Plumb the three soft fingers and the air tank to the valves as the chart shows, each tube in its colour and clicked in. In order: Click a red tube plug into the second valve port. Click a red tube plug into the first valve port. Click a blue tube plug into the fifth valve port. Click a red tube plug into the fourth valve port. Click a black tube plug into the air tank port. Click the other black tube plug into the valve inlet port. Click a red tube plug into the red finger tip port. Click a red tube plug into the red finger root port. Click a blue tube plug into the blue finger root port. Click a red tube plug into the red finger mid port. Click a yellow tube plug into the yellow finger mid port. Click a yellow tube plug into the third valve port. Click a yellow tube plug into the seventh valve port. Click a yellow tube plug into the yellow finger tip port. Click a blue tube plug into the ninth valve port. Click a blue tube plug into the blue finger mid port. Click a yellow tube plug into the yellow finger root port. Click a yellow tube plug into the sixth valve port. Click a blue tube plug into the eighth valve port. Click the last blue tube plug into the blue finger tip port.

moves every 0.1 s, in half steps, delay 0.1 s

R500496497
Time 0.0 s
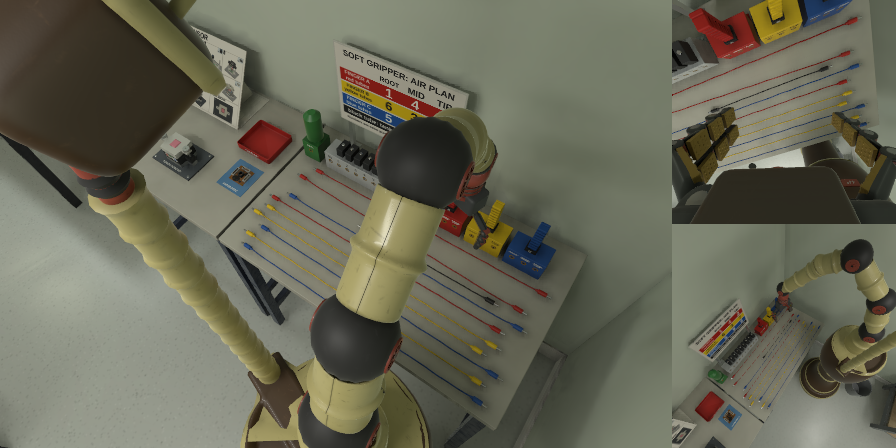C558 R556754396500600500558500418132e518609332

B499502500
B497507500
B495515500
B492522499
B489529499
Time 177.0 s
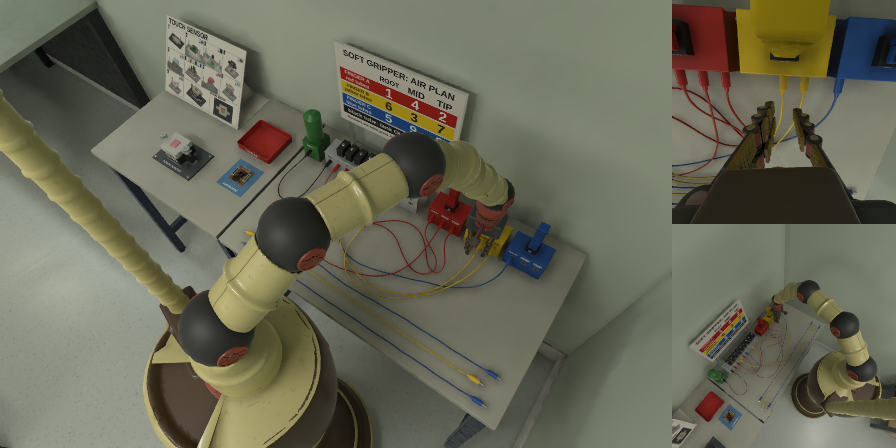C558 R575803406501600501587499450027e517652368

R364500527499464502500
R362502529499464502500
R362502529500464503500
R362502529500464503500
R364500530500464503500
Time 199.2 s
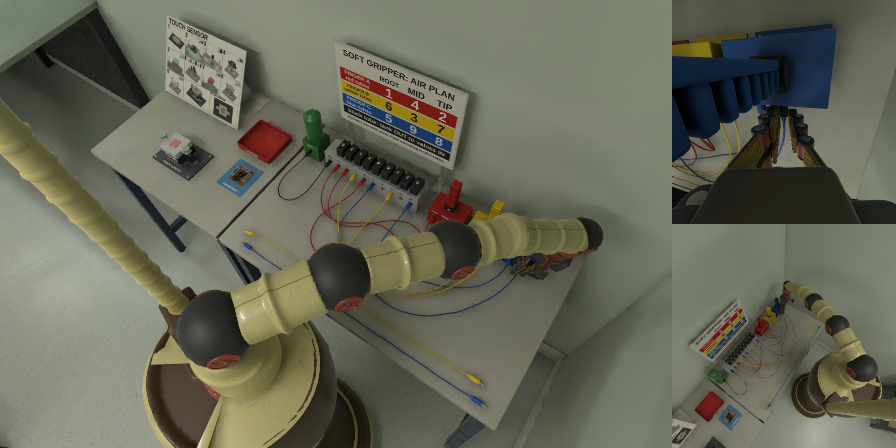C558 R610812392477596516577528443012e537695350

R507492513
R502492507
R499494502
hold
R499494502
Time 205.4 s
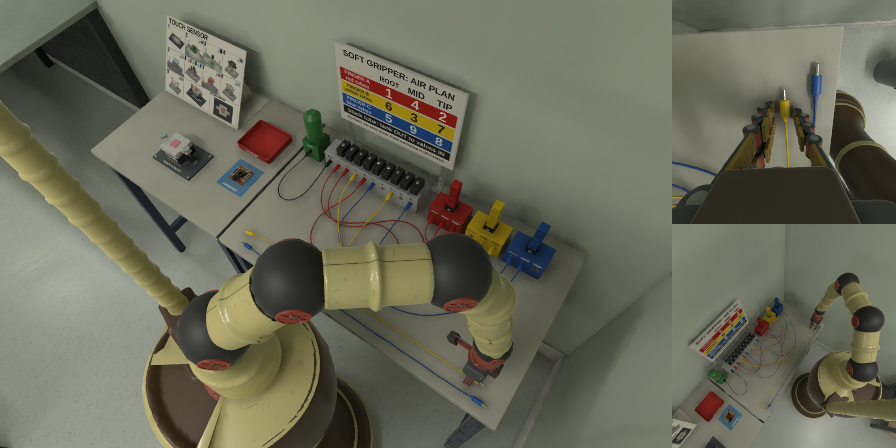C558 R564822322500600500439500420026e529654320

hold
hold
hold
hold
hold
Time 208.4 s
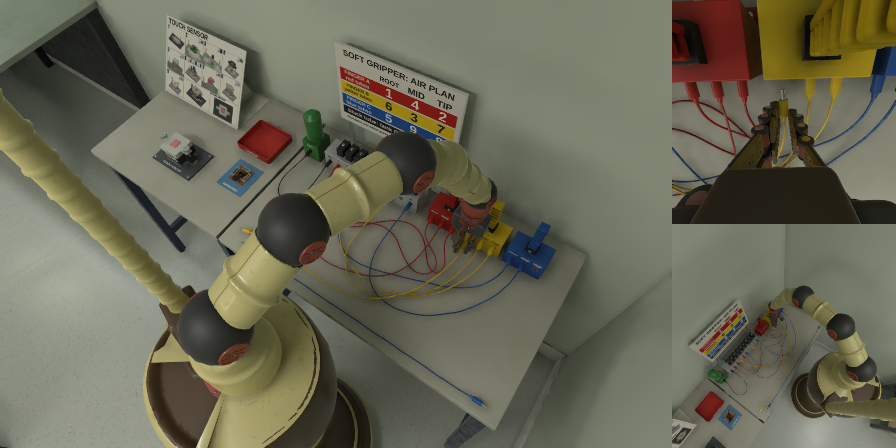C558 R571812413500600500581500441012e516659373

hold
hold
hold
hold
R502496497
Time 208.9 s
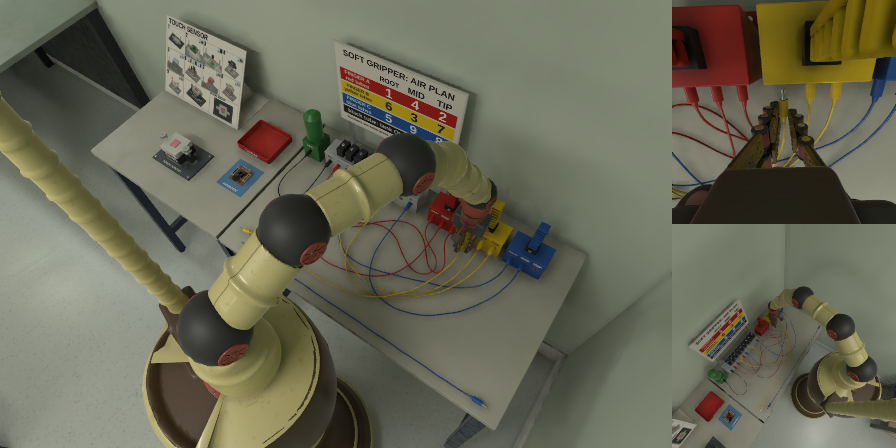C558 R572812413500600500581500441012e517661374

R502496494
hold
hold
R500496497
hold
R502498501
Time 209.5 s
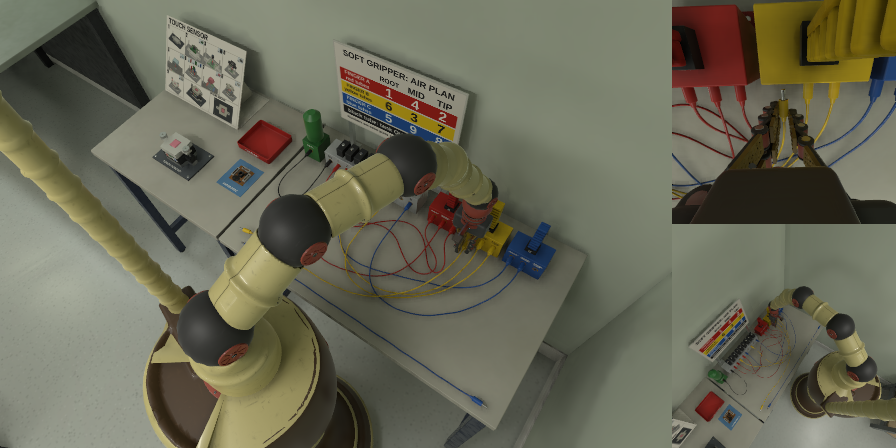C558 R572812413500600500580500441012e517661373

R503498505
R505498509
R505496509
R505496509
R508496509
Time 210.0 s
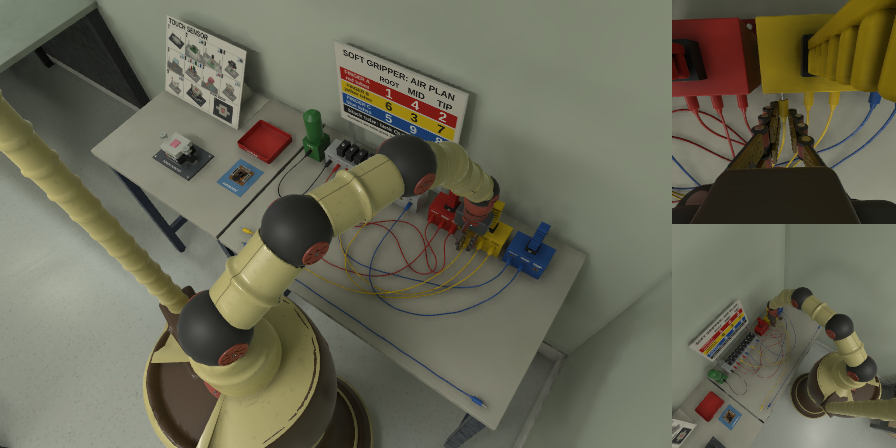C558 R574812415500600500580500441012e517663374

R510496510
R510496513
R515494517
R515494517
R516494518
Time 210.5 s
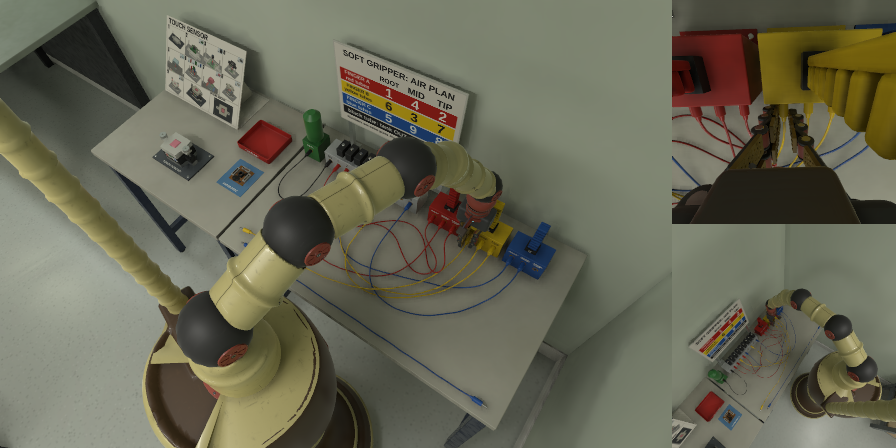C558 R575812417499600499581500441012e517665375

hold
R508494509
R503496502
R501496498
hold
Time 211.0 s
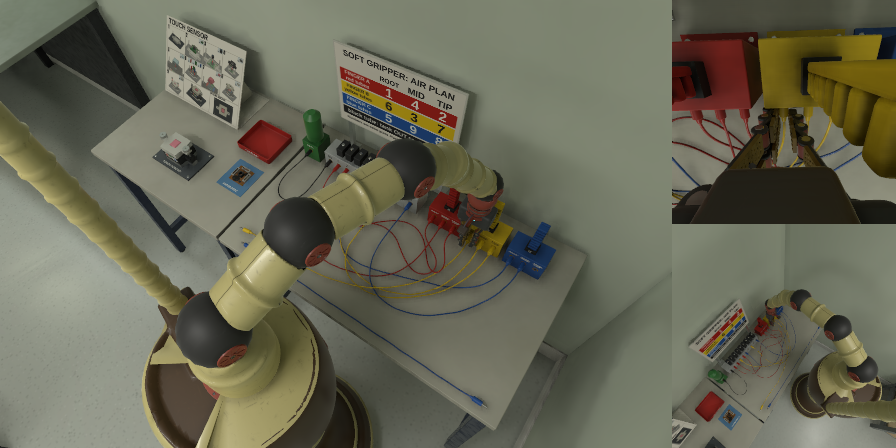C558 R576812418499600500581500441012e518666376

hold
R498496496500500500500
hold
hold
hold
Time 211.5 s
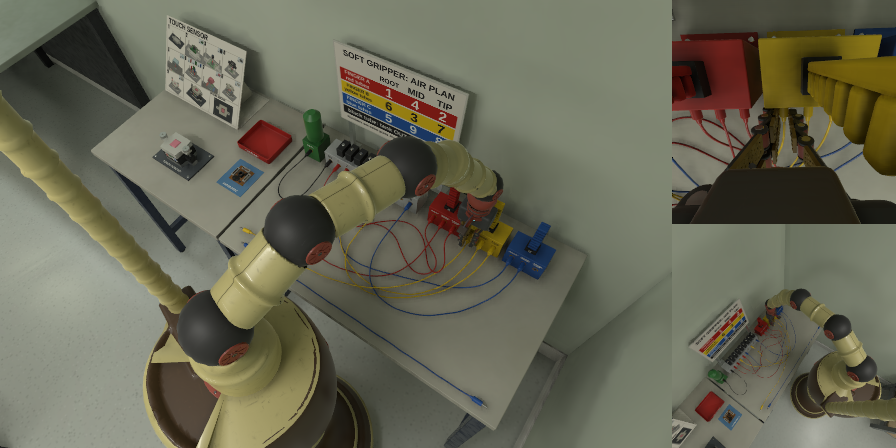C558 R576812418500600500581500441012e518665376

R498496496500500500515
hold
hold
hold
hold
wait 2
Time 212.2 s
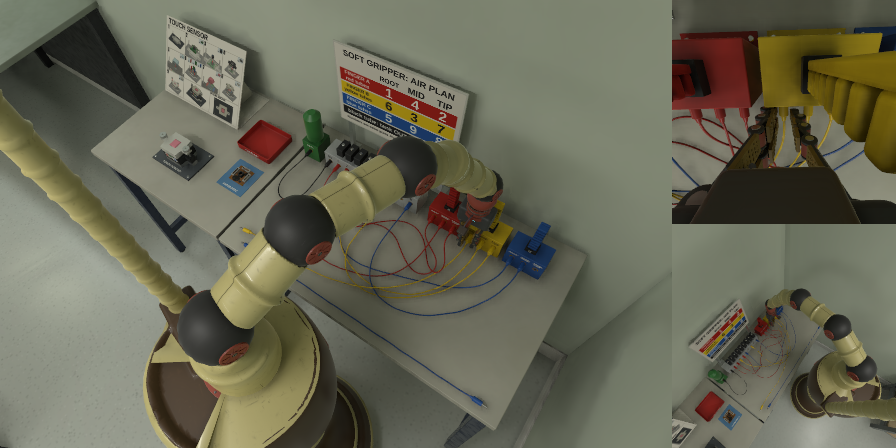C558 R576812418500600500581500441022e517665376

hold
hold
R500486497501500498500
R498470496
R479456494501496498500
R450452489501490498500
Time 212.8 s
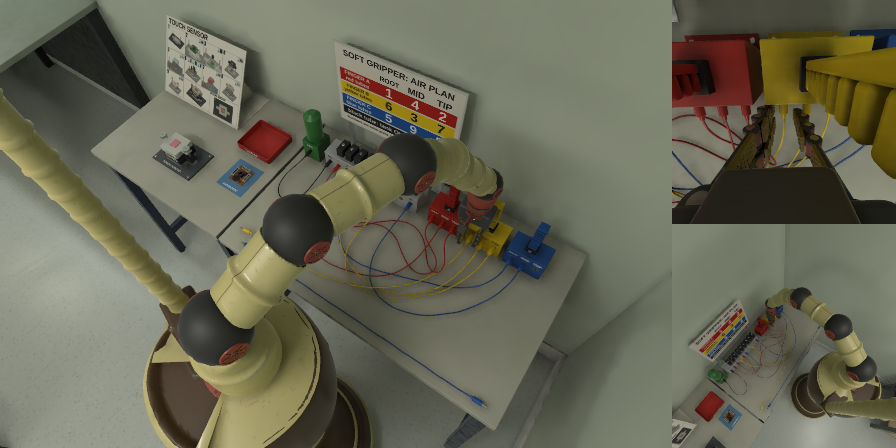C558 R576809418500600500581500441027e517663375

R412460489500478500500
R384476492500470500500
R365492503499464502500
R360498512499462502500
R361500518499460502500
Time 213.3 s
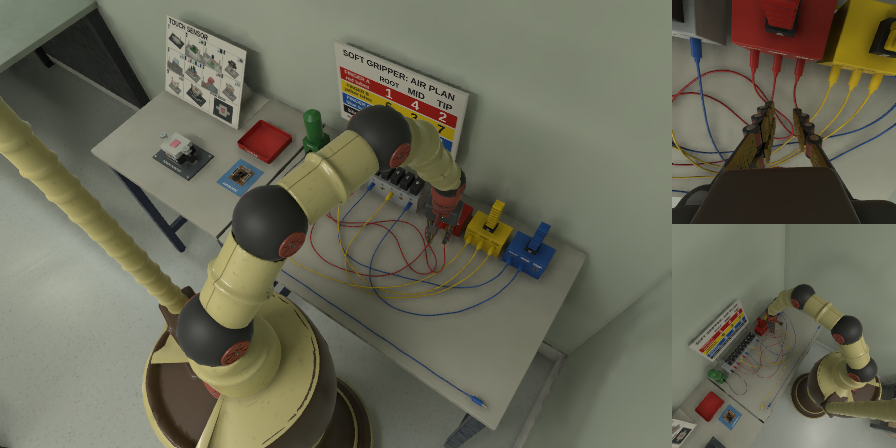C558 R549803418501600501592499461027e506647377

R363502519500460503500
R363500519500460503500
R361500518500460503500
R361500521502462501500
R361502521502462501500
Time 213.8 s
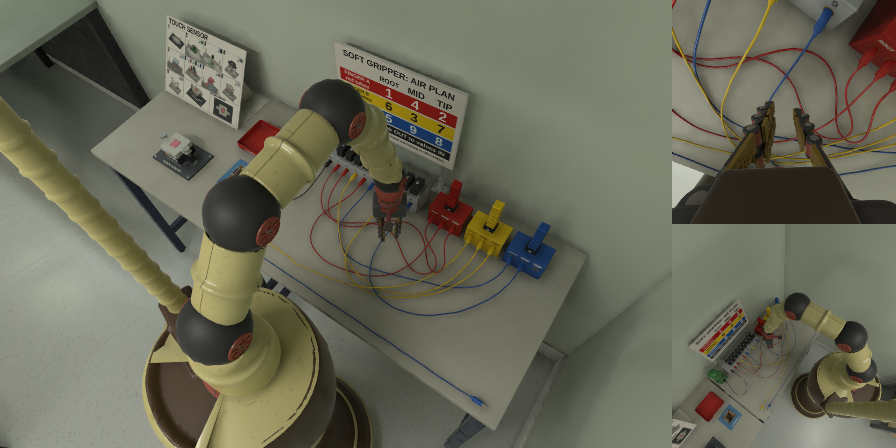C558 R514804424501600501600499496027e488640385

R365502519499462502500
R370502520499462502500
R373500519500464503500
R375500519500464503500
R378500516500466503500
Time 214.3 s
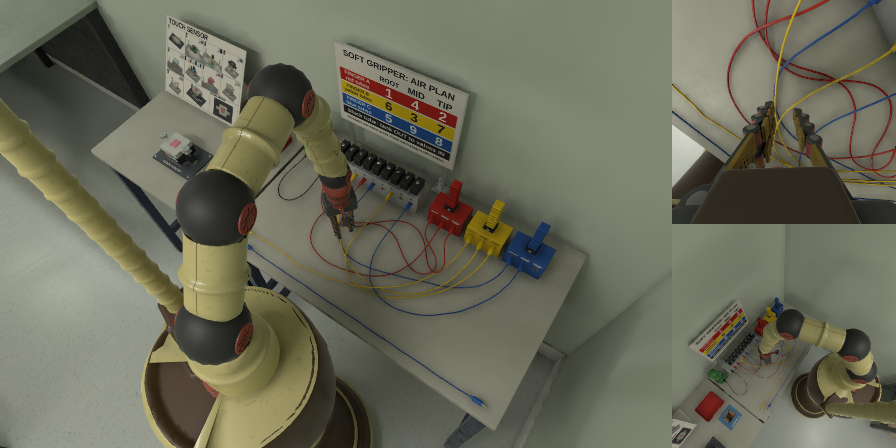C558 R480805430501600501596499529027e467637394

R380500517502466501500
R381500518502466501500
R381500518500466503500
R381500518500466503500
R381500518500466503500
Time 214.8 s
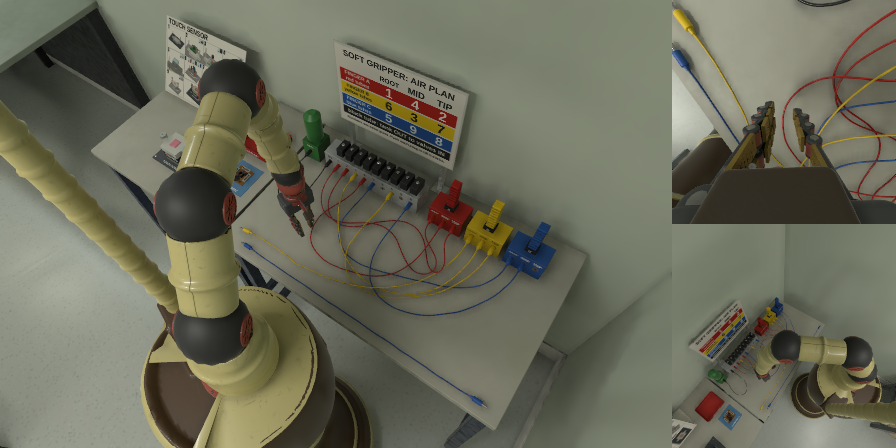C558 R449805435501600501583499556027e446637399

R378502519500466503500
R375502519500466503500
R381506518502468501500
R391510516502470501500
R409514512500476503500
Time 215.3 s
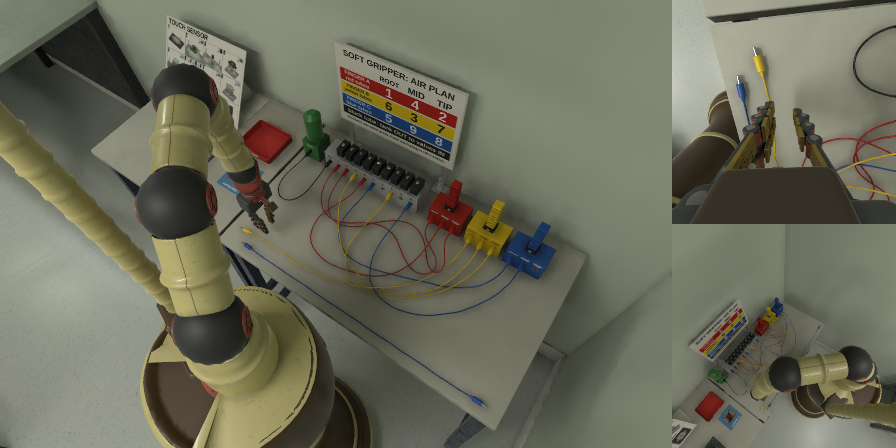C558 R419807440501600501562499578027e424639401

R427516509500480503500
R448512508500486503500
R468508502500490503500
R483502502
hold
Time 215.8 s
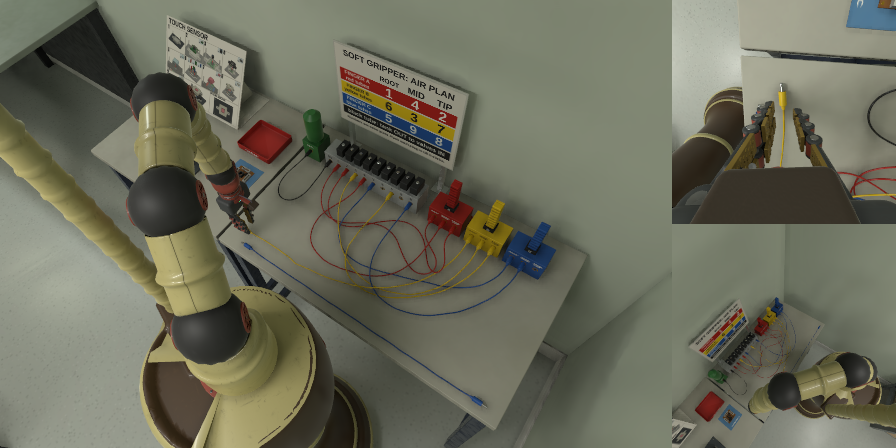C558 R404811443500600501551500586027e413644402

R500498497500500500500
R500496497
hold
hold
hold
R500512497500498500500
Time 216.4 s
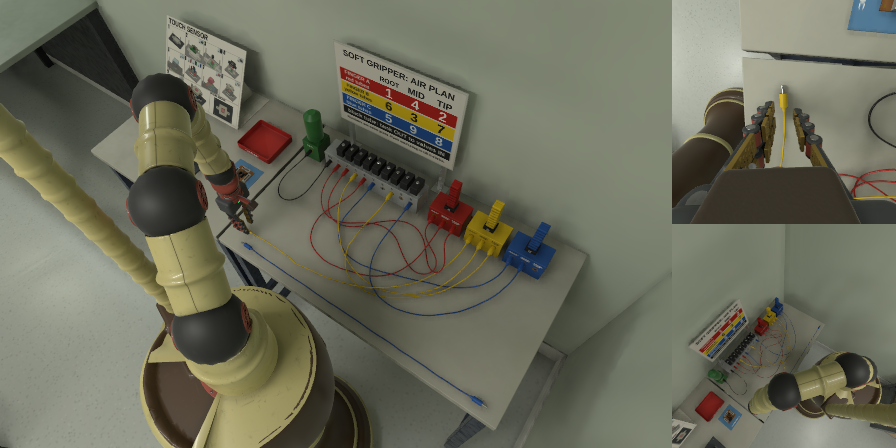C558 R404811443499600501551500586027e413644402

R500528497
R499542494498496499500
R498542499
R498534496501498498500
R500522497
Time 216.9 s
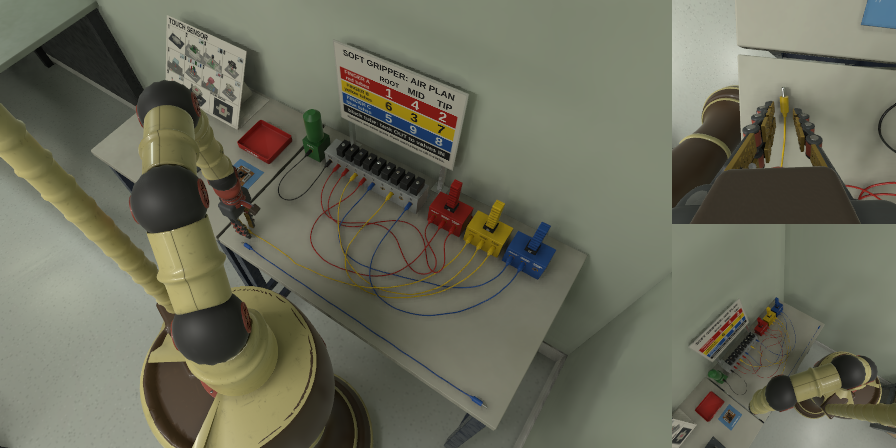C558 R404819443500600499549501587027e412651405

hold
R501500496
hold
R500500497500500500473
hold
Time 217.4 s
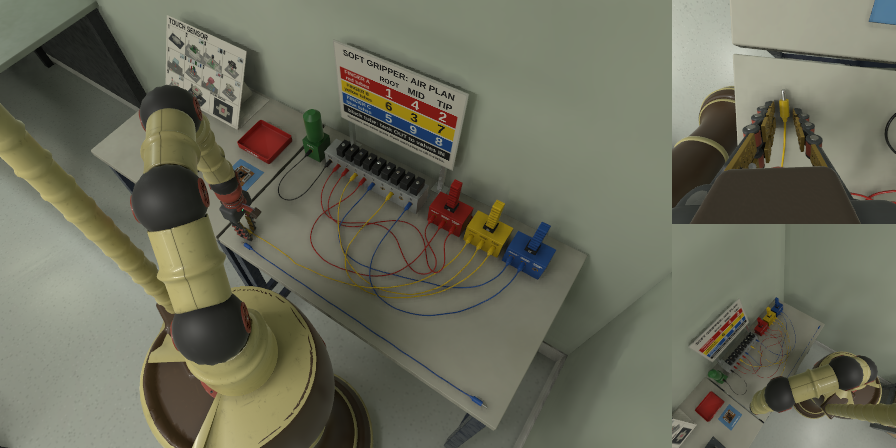C558 R404822443500600500549500587027e411654406

hold
hold
hold
hold
hold
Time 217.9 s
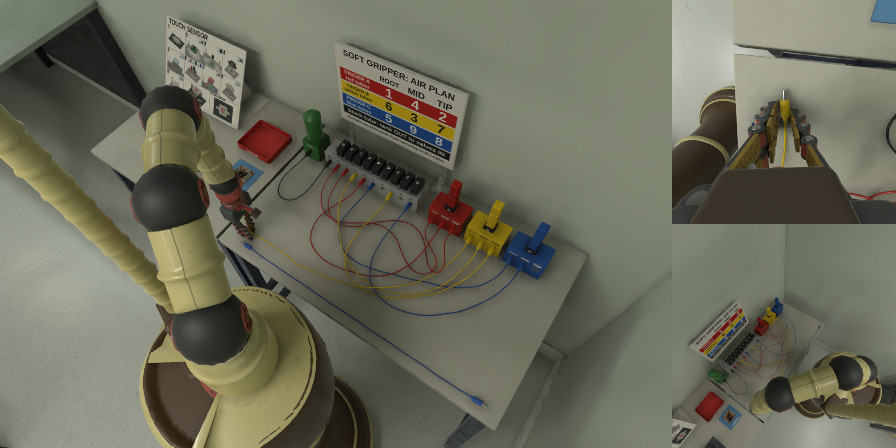C558 R404822442500600500549500587014e411654406

hold
hold
hold
hold
hold
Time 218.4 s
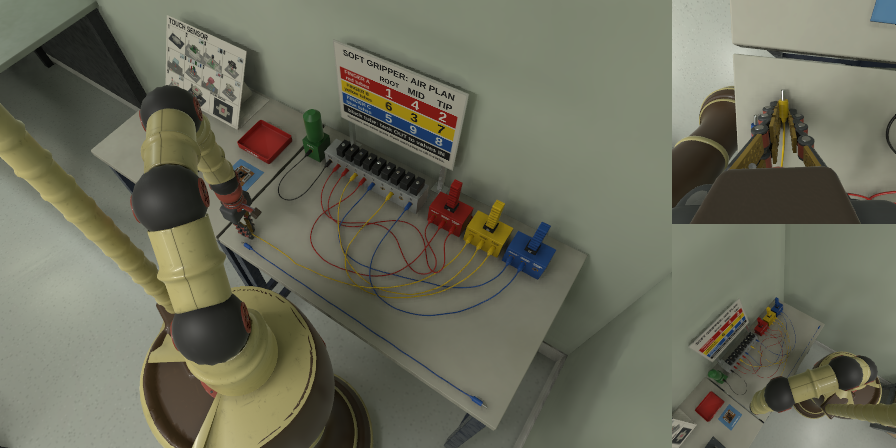C558 R404822443500600500549500587012e411654406

R500482497
R502464497500502500500
R516442500500508500500
R534432502500520500500
R565440508500536500500
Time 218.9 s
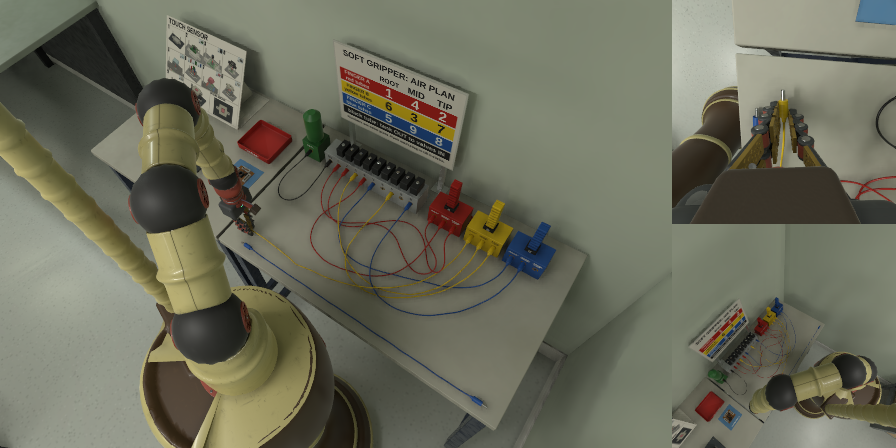C558 R406815443500600500552500585012e413649404

R594458510500552500500
R613476512498560499500
R618484515498560499500
R621490514498560499500
R621492514501560498500
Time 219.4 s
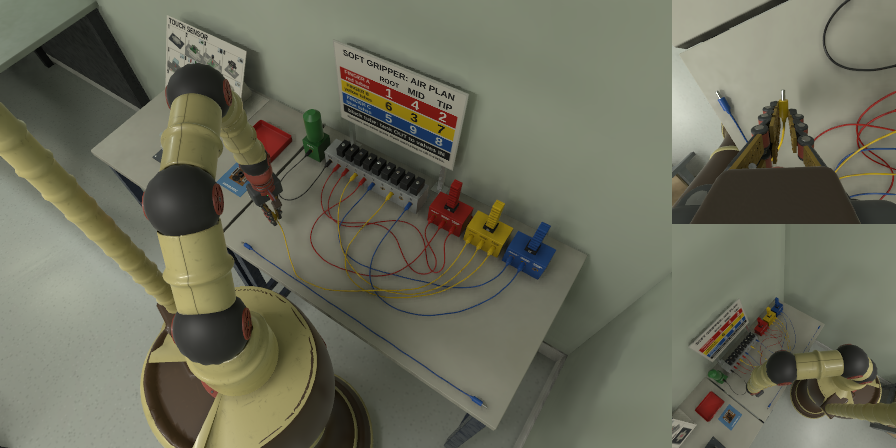C558 R431807446499600500585501553012e430641403

R621492514501560498500
R623492513500560497500
R623492513500560497500
R621494514500560497500
R621494514500560497500
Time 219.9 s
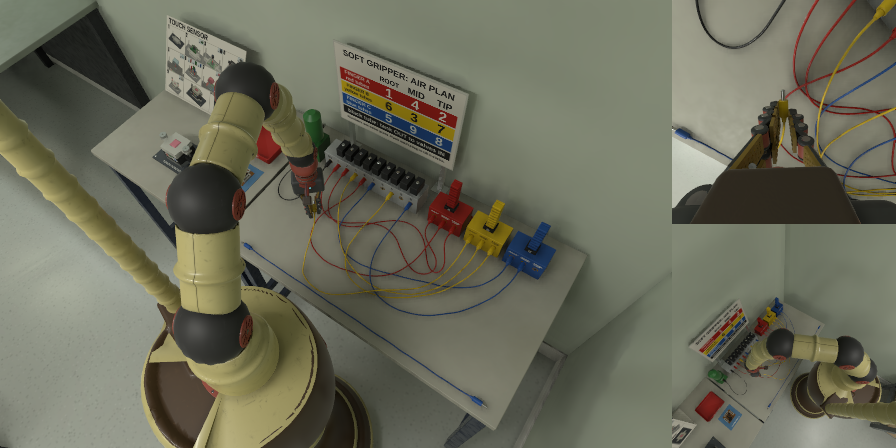C558 R463806449499600500600501501012e451642403

R623492515500560497500
R621492514501558498500
R614494514501556498500
R600500518501546498500
R584510526500536497500
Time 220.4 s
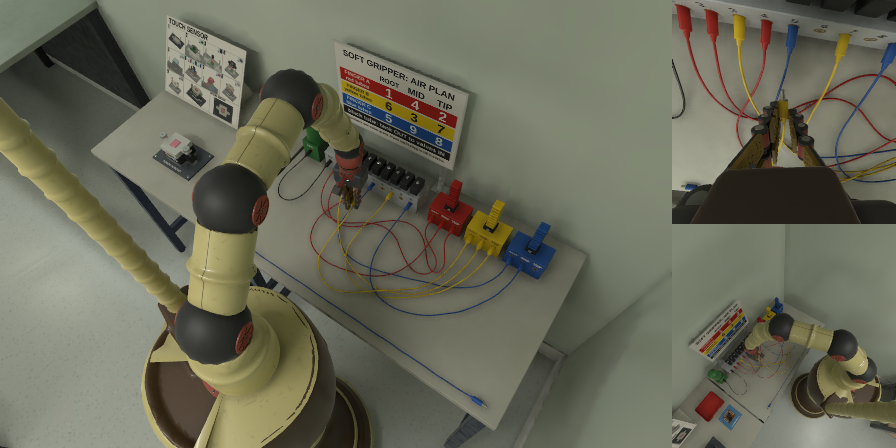C558 R494805453499600500588501452012e469646401

R562522534500520497500
R543530536501510498500
R526524528
R515514517
R505502507
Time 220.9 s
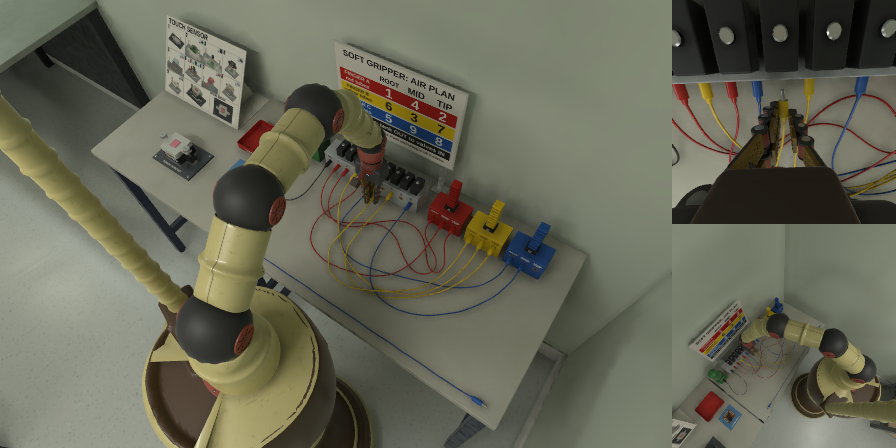C558 R507812462500600499580500440012e478658404

hold
hold
hold
R500498497
hold
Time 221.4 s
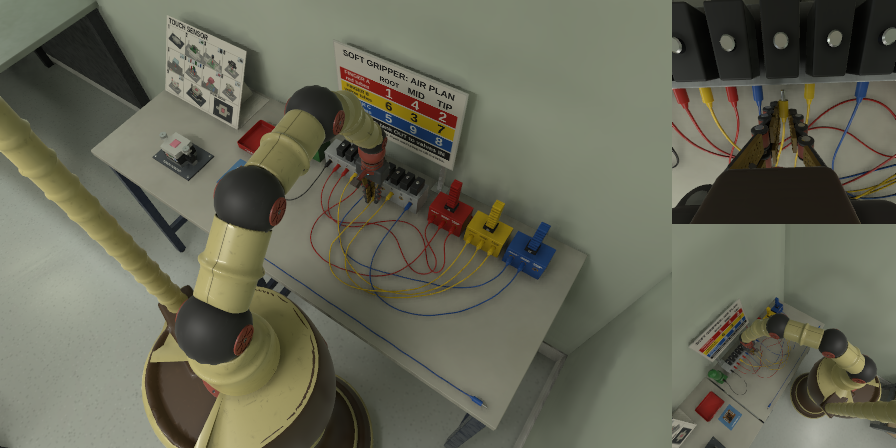C558 R507812462500600500580500440012e478659404

hold
R498496496
hold
hold
hold
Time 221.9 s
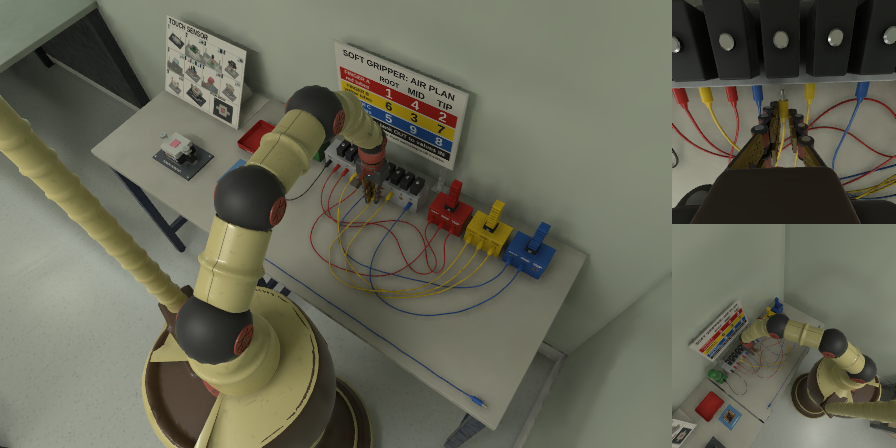C558 R507812462500600500580500440012e478659404

R505494504
R508494509501500498500
R510494510
R508496509
R510494510
R510494510
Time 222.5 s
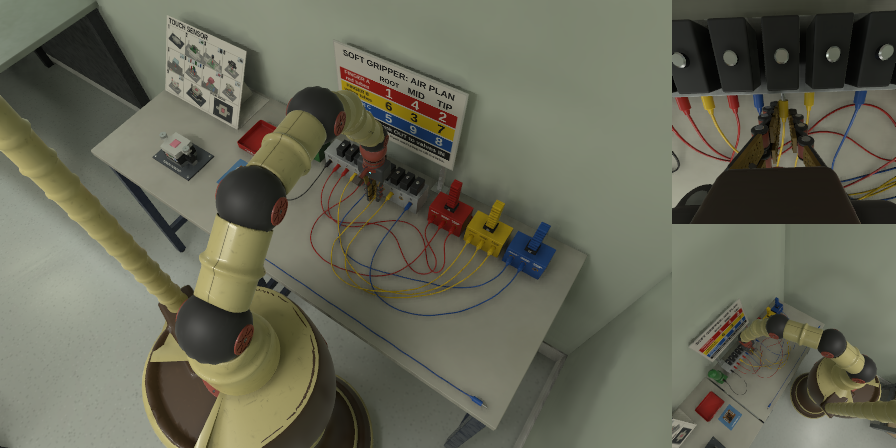C558 R509812464500600500580500440012e478660405

R510494513
R512492514
R514492518
R515492520
hold
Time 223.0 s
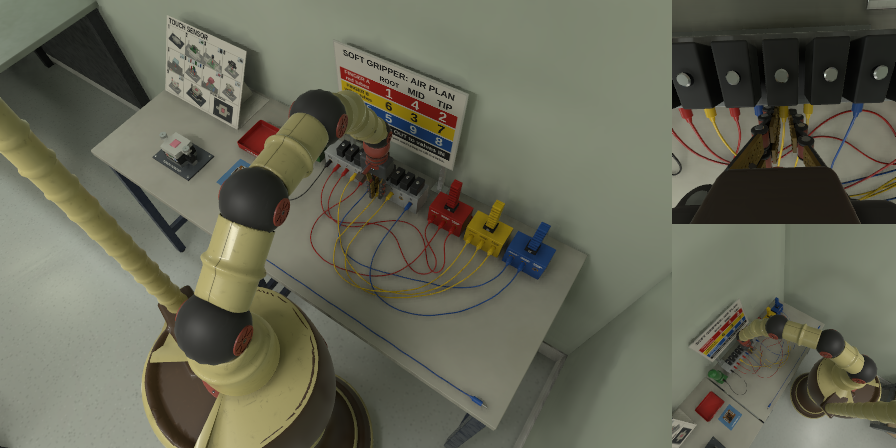C558 R511812467500600499580500440012e479663406

hold
R503494505
R500494500
hold
R501494498
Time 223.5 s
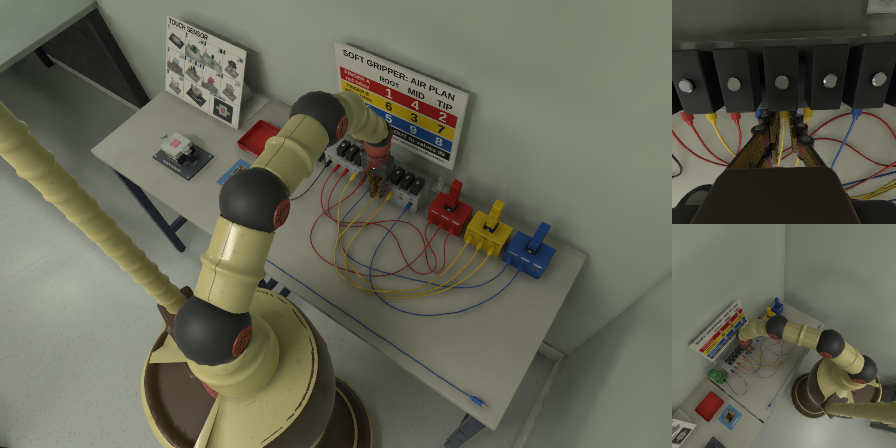C558 R511812467500600500580500441012e480663406

hold
hold
R498494496500500500500
hold
hold
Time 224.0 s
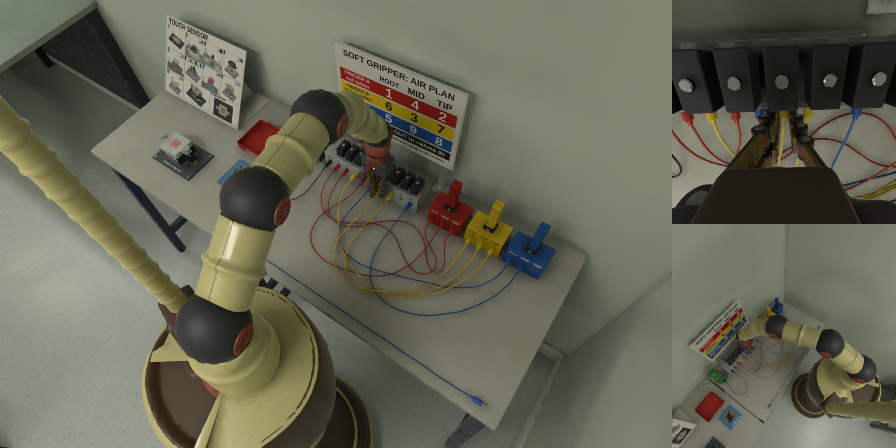C558 R511812467500600499580500441012e480663405

hold
R498496496501500498515
hold
hold
hold
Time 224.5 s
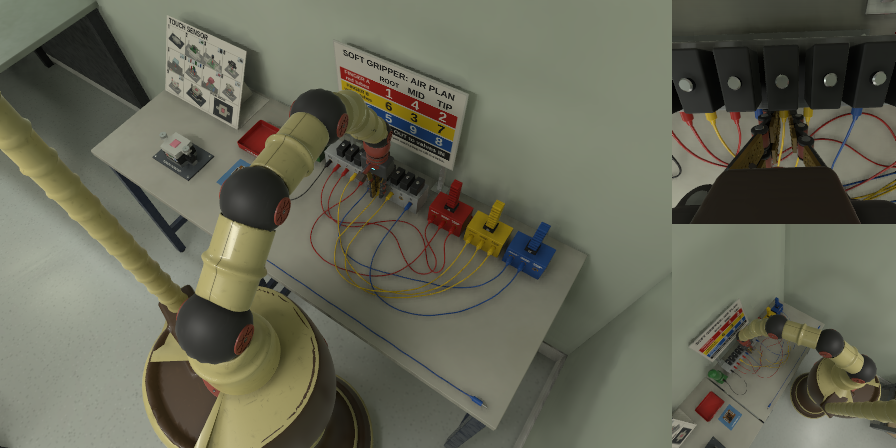C558 R511812467501600500580499441013e479662405

hold
hold
R500496497
hold
R500490497
R498478496
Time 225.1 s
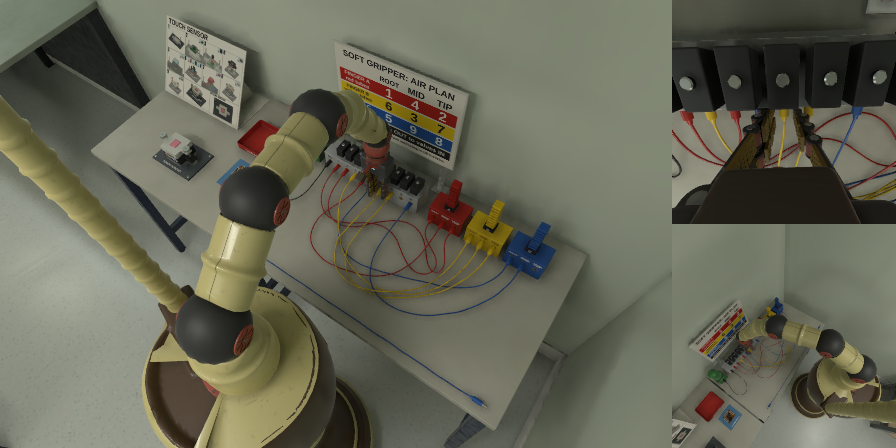C558 R511812467501600500580499441027e479662405

R491462493
R471452485500494500500
R444452474500484500500
R413468462500470500500
R392484456500458500500
